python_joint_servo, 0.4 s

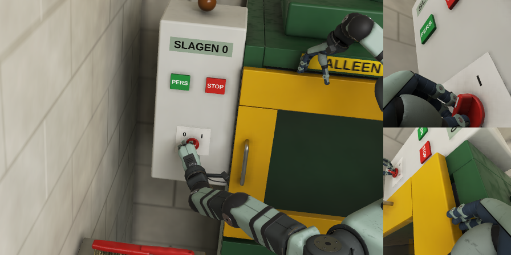R joints 163 10 40 55 77 -52 -55, 506 -200 1406, 0 0 -100, 100 0 0, 81, tips 13 -10 103, 18 89 104, 3 90 105, -11 90 102. L joints 88 -3 21 32 -33 44 -12, 784 4 1100, 79 -57 -22, -42 -23 -88, 4, tips 18 -27 105, 22 -46 106, 4 -41 104, -10 -37 101. Torso joints 773. Camera -553 1202 2073, 67 -60 -45, -64 -77 8
right.servo_j([2.837, 0.180, 0.692, 0.968, 1.345, -0.909, -0.959])
right.gripper.move(0.081)
right.move_thumb(0.013, -0.010, 0.103)
right.move_index(0.018, 0.089, 0.104)
right.move_middle(0.003, 0.090, 0.105)
right.move_ring(-0.011, 0.090, 0.102)
left.servo_j([1.531, -0.058, 0.359, 0.566, -0.571, 0.772, -0.209])
left.gripper.move(0.004)
left.move_thumb(0.018, -0.027, 0.105)
left.move_index(0.022, -0.046, 0.106)
left.move_middle(0.004, -0.041, 0.104)
left.move_ring(-0.010, -0.037, 0.101)
torso.move(0.773)

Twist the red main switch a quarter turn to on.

right.servo_j([2.841, 0.182, 0.694, 0.972, 1.347, -0.907, -0.959])
left.servo_j([1.564, -0.042, 0.353, 0.647, -0.604, 0.802, -0.244])
left.gripper.move(0.007)
left.move_thumb(0.015, -0.026, 0.104)
left.move_index(0.016, -0.047, 0.106)
left.move_middle(0.003, -0.044, 0.105)
left.move_ring(-0.010, -0.039, 0.102)
